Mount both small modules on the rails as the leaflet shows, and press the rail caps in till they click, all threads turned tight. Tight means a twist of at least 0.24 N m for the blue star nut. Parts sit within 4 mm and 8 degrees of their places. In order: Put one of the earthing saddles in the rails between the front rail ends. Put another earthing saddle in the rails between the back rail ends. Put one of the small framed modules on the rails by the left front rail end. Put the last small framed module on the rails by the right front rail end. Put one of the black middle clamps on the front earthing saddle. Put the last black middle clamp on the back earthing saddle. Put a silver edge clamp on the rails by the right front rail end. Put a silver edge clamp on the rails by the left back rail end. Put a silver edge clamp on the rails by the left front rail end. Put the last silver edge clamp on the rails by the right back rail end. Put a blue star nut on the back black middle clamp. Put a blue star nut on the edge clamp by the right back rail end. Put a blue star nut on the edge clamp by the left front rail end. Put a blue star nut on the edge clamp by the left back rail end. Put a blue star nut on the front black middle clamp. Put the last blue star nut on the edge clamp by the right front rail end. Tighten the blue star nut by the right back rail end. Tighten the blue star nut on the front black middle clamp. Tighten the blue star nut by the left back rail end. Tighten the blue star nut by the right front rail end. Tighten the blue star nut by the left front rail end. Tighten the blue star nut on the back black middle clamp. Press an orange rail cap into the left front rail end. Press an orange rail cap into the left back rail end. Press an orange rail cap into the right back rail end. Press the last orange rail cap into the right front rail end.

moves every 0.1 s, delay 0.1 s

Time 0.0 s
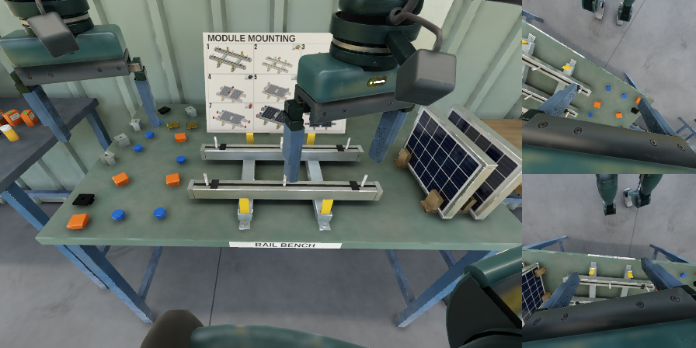C543 R523550307500600501405500470110e598509307 L445550325500600500405500469110e398505267 E482543

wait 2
R498501498498501501500
R496503495495503503500
R493504492492506506500
R490505489489508508500
R487504486486510510500e506515502
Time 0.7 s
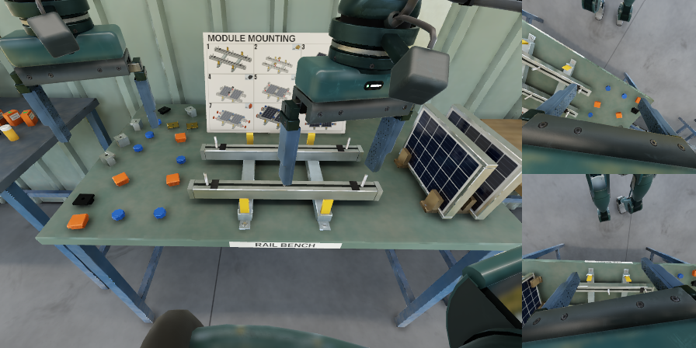C543 R521551304494600493403492476110e598511307 L445550325500600500405500469110e398505267 E482543

R485503483483513511500e508519502
R483500481479516512500e510521501
R480497481475519513500e511521499
R479492482471522513500e513524497
R478486485468525513500e514526495
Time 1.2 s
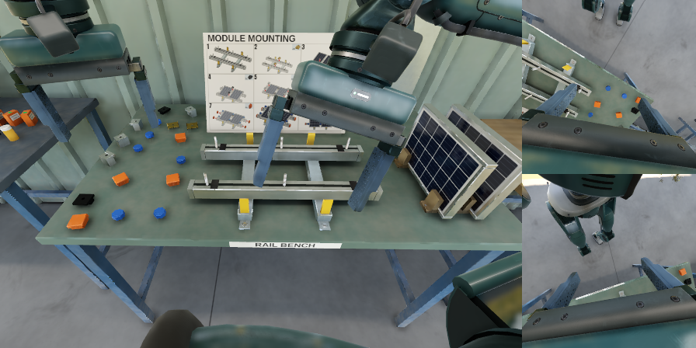C543 R512552295467587463406469510110e603520307 L445549325500600500405500469110e398505267 E482543

R477480491464527513500e515527493
R477475499459530512500e517525489
R478468510454534511500e517525486
R480462523450536510500e517523484
R484460536447536509500e516518483
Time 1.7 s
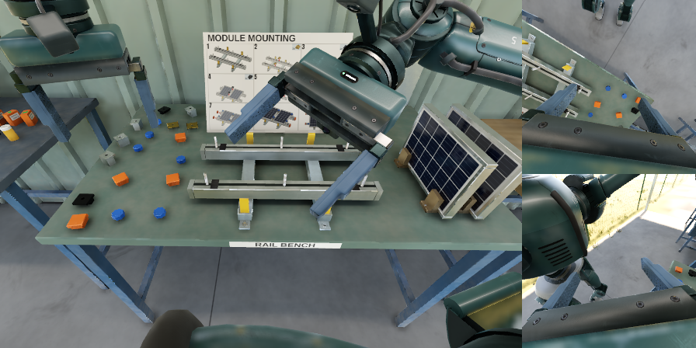C543 R501538295426539445436485576110e610533303 L445549325500600500405500469110e398505267 E482543

R488460548447535509500e514514484
R493461557447534509500
R499465563448532510500
R506470567448530511500
R512477568449528513500
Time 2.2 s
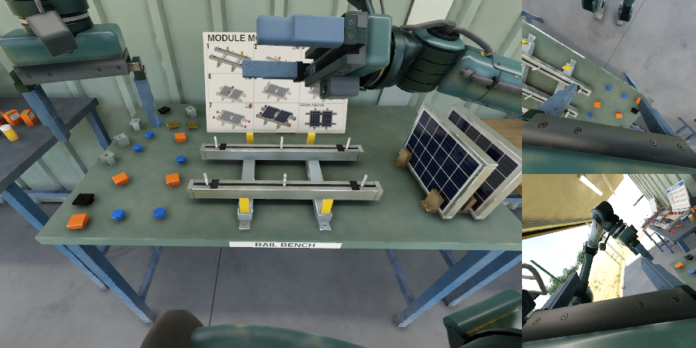C543 R497518322401488489484561577110e617539295 L445549325500600500405500469110e398505267 E482543

R518484567450527514500
R523493564450525514500
R527502560451524515500
R531512554452524516500
R534522547452524516500
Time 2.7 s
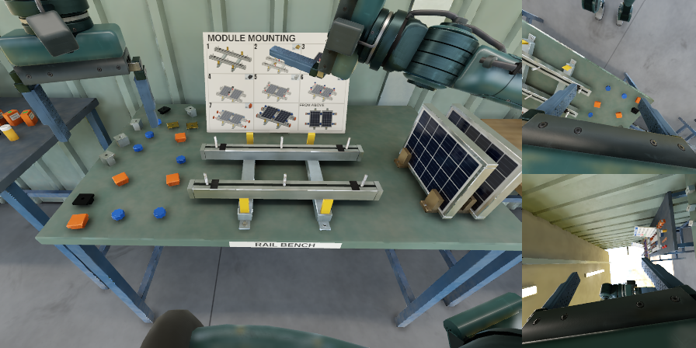C543 R508514355415482549482598505110e619540292 L445549325500600500405500469110e398505267 E482543

R536529539454524516500
R536535530456524515500
R536539521458523514500
R535542511459523513500
R533542503462523511500
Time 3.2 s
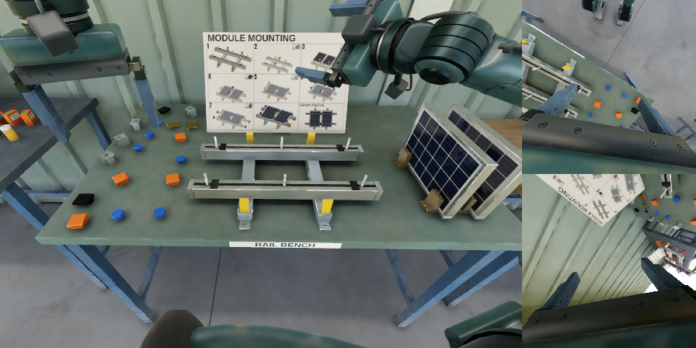C543 R526531372443518580447566447110e620541291 L445549325500600500405500469110e398505267 E482543

R531541495465522509500
R529539489468521508500
R526535484470520507500
R523531481473518505500
R521527480476517503500
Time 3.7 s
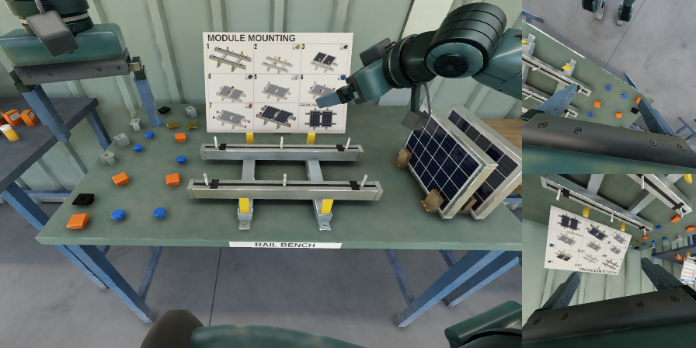C543 R541551368467559574418521446110e621540289 L445549325500600500405500469110e398505267 E482543

R519523479479515502500
R516519480482513501500
R513515482484511500500
R510512484487509500500
R508508487490507500500
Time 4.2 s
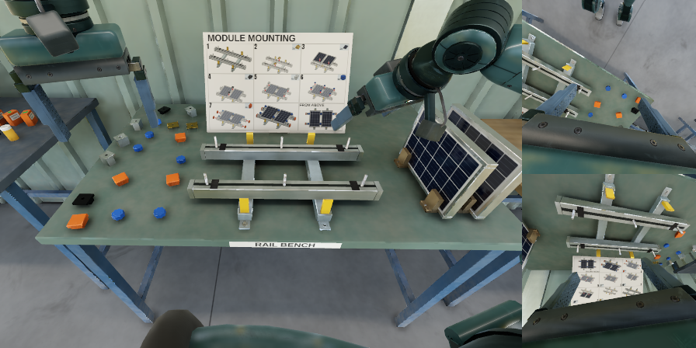C543 R550562358480581556407503464110e621540288 L445549325500600500405500469110e398505267 E482543

R506506491493505499500
R504503495
R501501498498501500500
hold
R500500500500500500500
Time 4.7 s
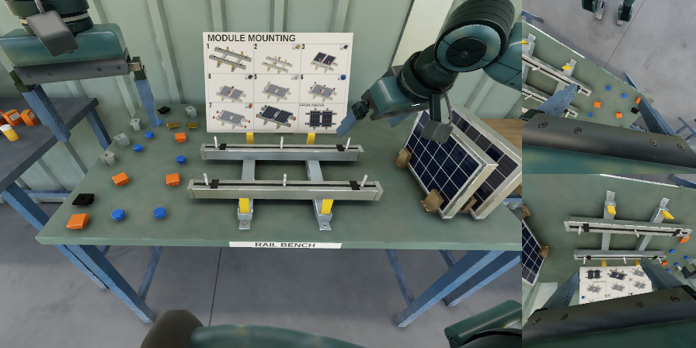C543 R552564354484585549405500470110e621540288 L445549325500600500405500469110e398505267 E482543

hold
hold
L501500500500500499500
L504501500500498497500
L509501500500496494500
L514501499500494490500
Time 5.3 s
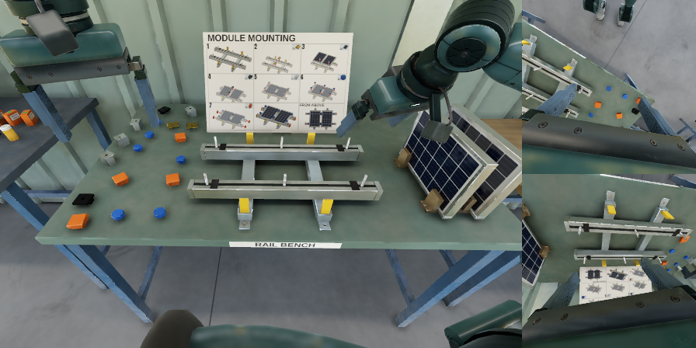C543 R552564354484585550405500470110e621540288 L446549325502600500405502468110e398505267 E482543

L519501499501492486500e492504496
L523499499500490482500e491505495
L527496499499487479500e489508495
L531492499497484475500e488511495
L532486499495481472500e486512493
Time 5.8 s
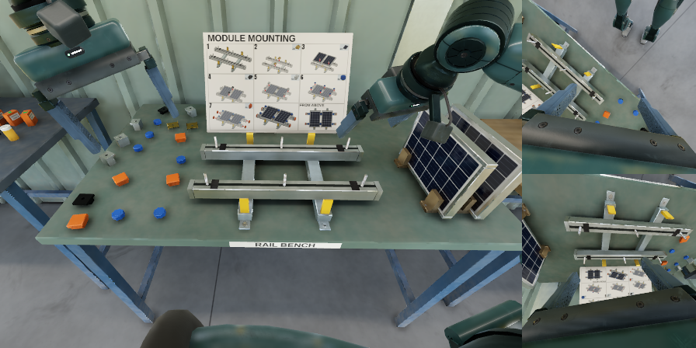C543 R552564354484585550405500470110e621540288 L457549325528596502415526454110e394508266 E482543

L533479499492479469500e485513491
L531471500489477466500e484515490
L528464502486475463500e483516489
L522457505482474461500e483517488
L513450508478473458500e483518486
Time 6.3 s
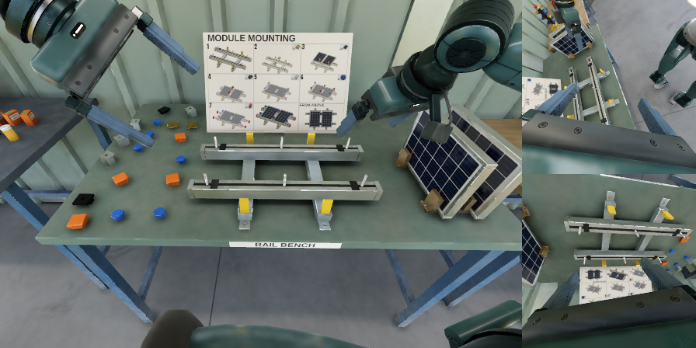C543 R552565354484585550405500470110e621540288 L473537325574566510464551422110e387515261 E482543

L502446512474473456500
L490444516470473454500
L477445519467474453500
L464450522464475451500
L452458524463477449500
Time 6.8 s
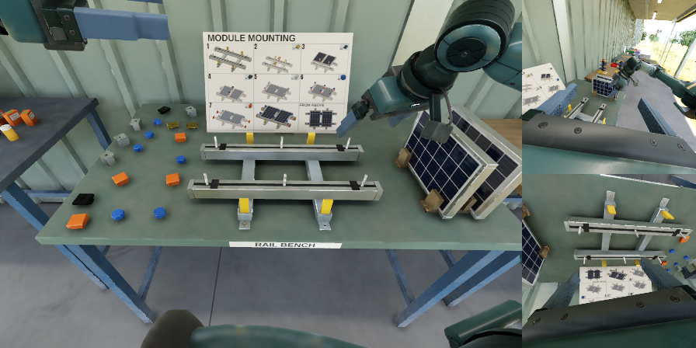C543 R552564354484585550405500470110e621540288 L472509331593507535535504406110e378524253 E482543

L442470524462478448500
L434482523461480447500
L429496520461481446500
L426511516462481447500
L427524511463481448500
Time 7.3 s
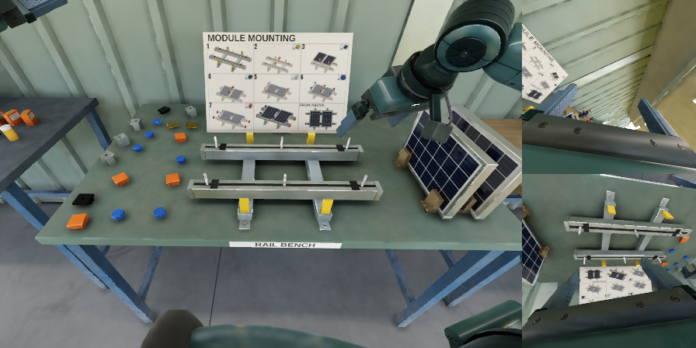C543 R552564354484585550405500469110e621540288 L441495343558472577522415452110e371533240 E482543

L431536503465481448500
L437546495467480450500
L444553487468479453500
L451557479470478455500
L460559472472478459500
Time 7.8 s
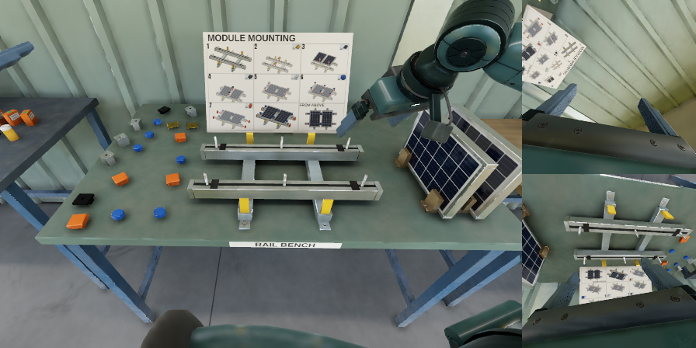C543 R552564354484585550405500470110e621540288 L407515343509500600443418505110e367539226 E482543

L467558466473478463500
L474555463474478468500
L479550461475479473500
L483545461477480477500
L487539462478481481500
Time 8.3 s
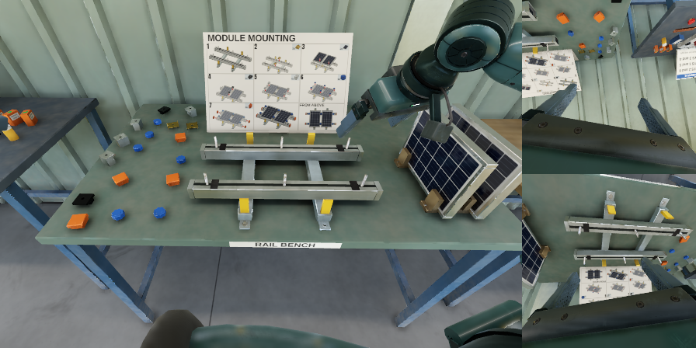C543 R552564354484585550405500470110e621540288 L390544326486548586404472500110e367540214 E482543

L490533464480484485500
L494526467482486487500
L496521470485488489500
L498516475488490492500
L499513480490492494500
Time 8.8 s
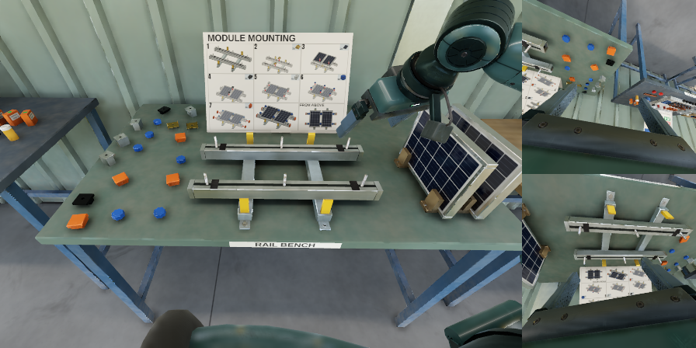C543 R552564354484585550405500470110e621540288 L386560308483578560403496478110e367540208 E482543

L499508485493495496500
L499505491496497497500
hold
hold
hold
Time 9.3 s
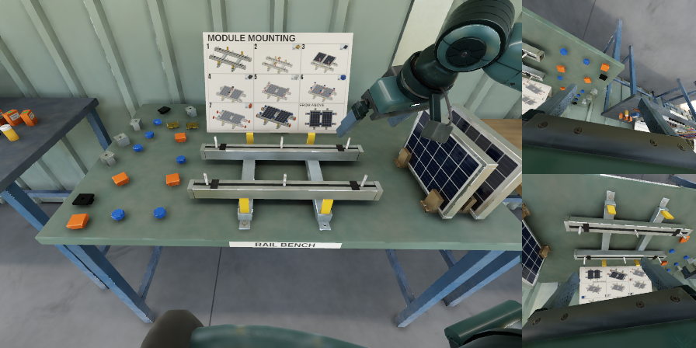C543 R552564354484585550405500470110e621540288 L385564301484585550405500469110e367540207 E482543

hold
hold
B502501495
B507504486
B514507474
B520510463
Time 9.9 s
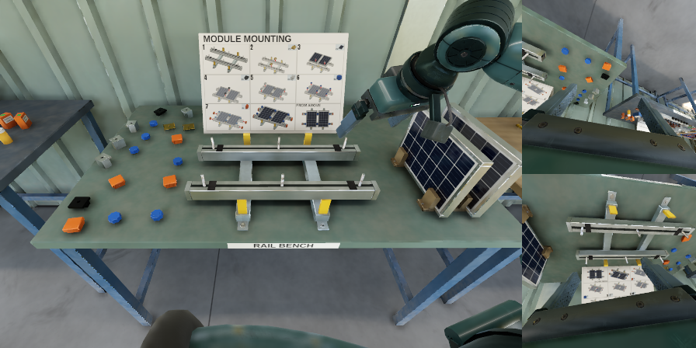C543 R552564354484585550405500470110e621540289 L385564301484585550405500469110e368540205 E482543

B525512453
B530514444
B535515436
B538517429
B541518424
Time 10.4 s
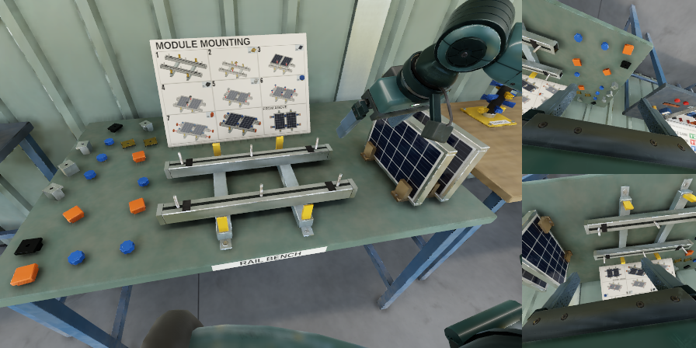C543 R552564354484585550405500470110e621540290 L385564301484585550405500469110e369540202 E482543

B542519421
B544519419
B544519418
B544518419
B542518421
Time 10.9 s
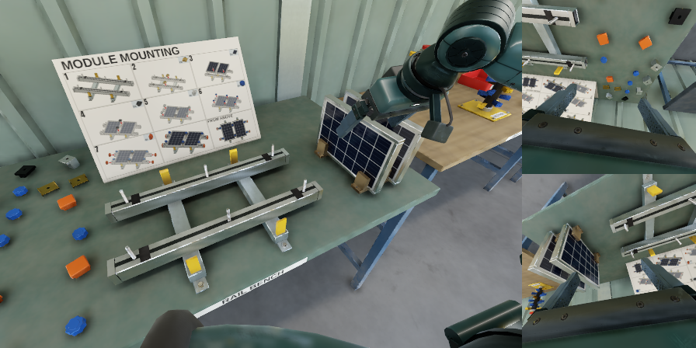C543 R552564354484585550405500470110e621540290 L385565301484585550405500469110e370540201 E482543

B540517426
R500500500 B536516432
B532515439
B527513447
B523511457
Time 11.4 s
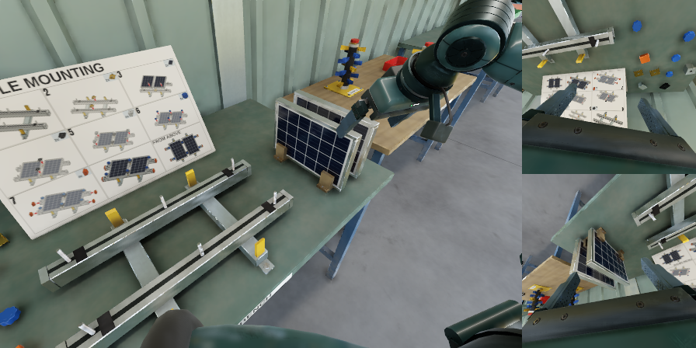C543 R552564354484585550405500469110e621540289 L385565301484585550405500469110e369540203 E482543

B517508468
B511506479
B505503490
hold
hold
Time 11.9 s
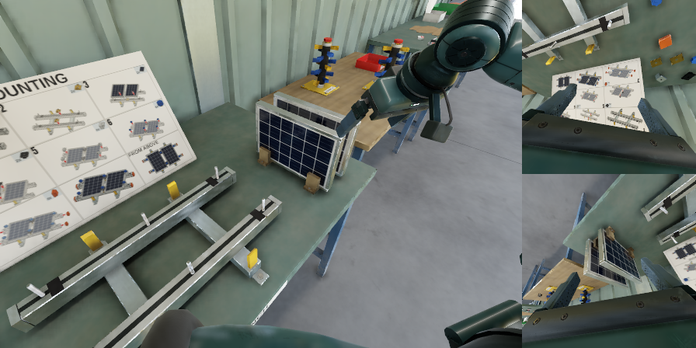C543 R552564354484585550405500470110e621540288 L385565301484585550405500469110e367540207 E482543

hold
hold
hold
R500504500e500504500 L500504500e500504500
R500512500e500512500 L500512500e500512500
R500520500e500519500 L500520500e500519500
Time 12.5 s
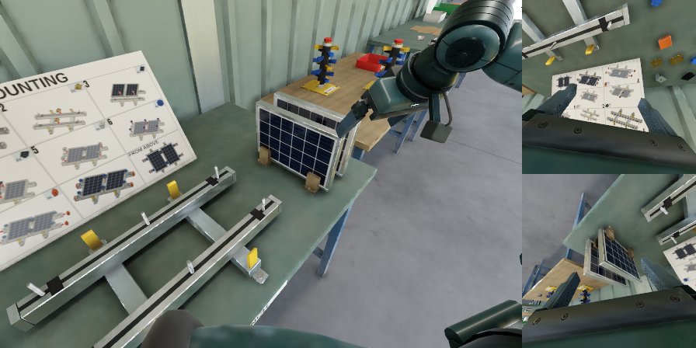C543 R552564354484585550405500470110e621539288 L385565301484585550405500469110e367539207 E482543

R500524500e500522499 L500524500e500522499
R500524500e500522499 L500524500e500522499
R500521500e500522500 L500521500e500522500
R500513500e499517501 L500513500e500517501
hold
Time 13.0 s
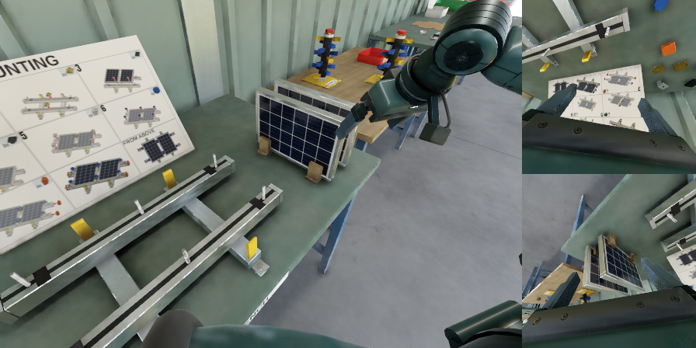C543 R552565354484585550405500470110e621539288 L385565301484585550405500469110e367539206 E482543

R500500500
hold
hold
hold
E507500
E529500
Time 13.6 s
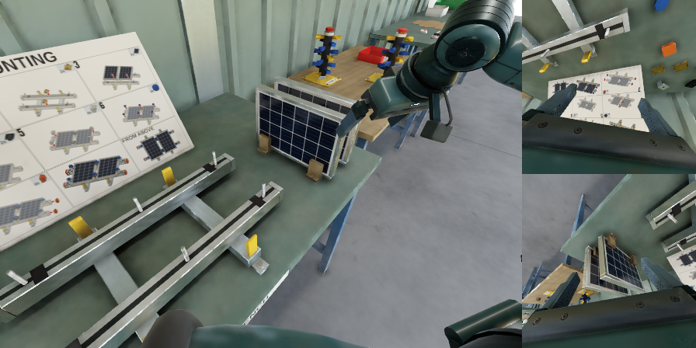C543 R552564354484585550405500470110e621540288 L385564301484585550405500469110e367540207 E482543

E559501
E585501
E593502
E577501
hold
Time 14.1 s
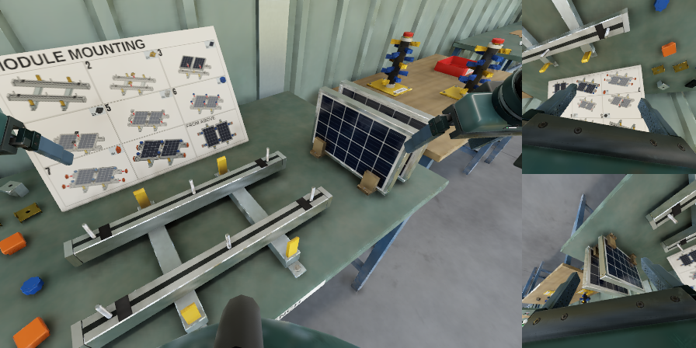C543 R586564334499585552400500498110e633540251 L411564331499585552400500498110e367540246 E499543

hold
hold
hold
hold
hold
hold
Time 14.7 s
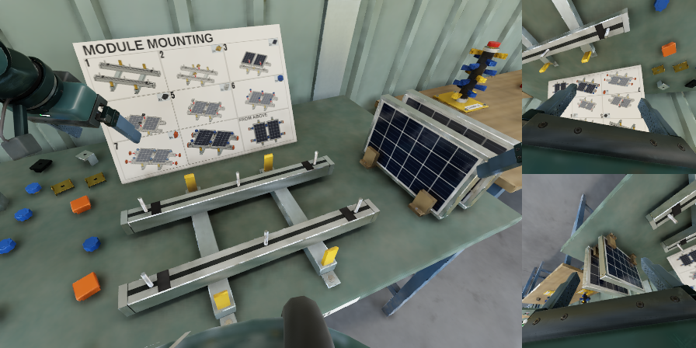C543 R602564319508585552401500515110e635540229 L429564344508585552401500514110e371540268 E508543

L489508505500500500460
L477517512500502502460
L464525518499510508460
L458528521498519514467
L457529520497527519500
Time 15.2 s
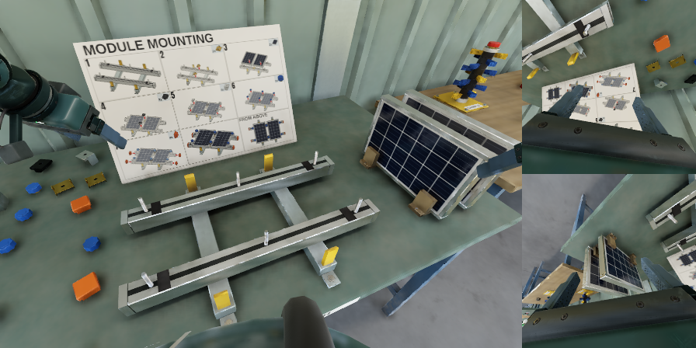C543 R602564319508585552401500515110e635540229 L418572350506586550403493524085e370540264 E508543

L459526517496531522500
L462523514495534523500
L465521513494534522500
L467521512494535521500
L468521511493535521500
